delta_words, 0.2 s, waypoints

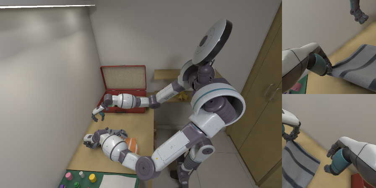R -461 912 932, -5 100 0, -99 -5 -10, 34, tips 21 31 153, 30 85 155, 6 85 155. L -495 988 707, -21 98 6, 94 21 -25, 0, tips 21 -48 154, 26 -67 155, 5 -62 155. Base. Camera 1056, -3 56 83, 100 6 0

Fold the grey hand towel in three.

R left 19 down 23 near 20 tipaway 0 open 1t500500500i500500500m500500500 L up 1 away 1t504471488i503520491m502509495 B500500499
